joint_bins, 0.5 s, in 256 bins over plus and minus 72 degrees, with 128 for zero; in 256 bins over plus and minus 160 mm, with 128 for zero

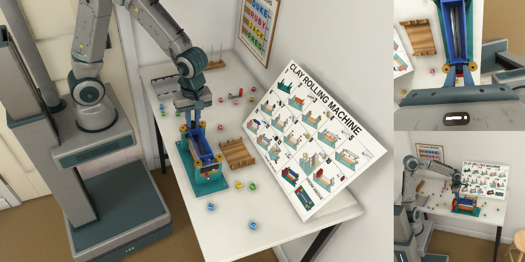R joints 2 16 -55 115 16 56 33, 327 -314 131, 0 0 -100, -99 15 0, 17. Torso joints 431. Camera 24 -932 796, 32 62 -72, 89 -46 0

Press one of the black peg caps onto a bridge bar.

130 130 130 130 130 125 126 0 128
